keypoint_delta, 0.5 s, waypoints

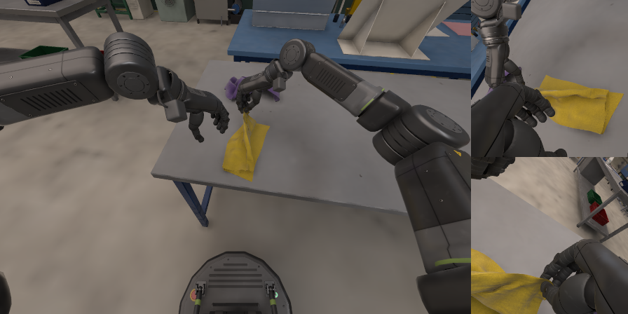R 40 385 476, -7 100 2, -94 -7 34, 0, tips 17 49 120, 22 60 126, 4 55 124, -12 52 122, -28 54 110. L -64 326 309, 0 100 0, -81 0 -58, 46, tips 15 -16 124, 21 -77 125, 4 -78 126, -13 -78 122, -28 -80 109. Base. Head 0 46. Camera 464, 0 82 58, 100 0 0

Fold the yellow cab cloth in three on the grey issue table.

R523519494490501504490499503t502523487i498480491m501492496r500500500l500500500 L500500500496500497503500503t500499500i500500500m500500500r500500500l500500500 B500500500
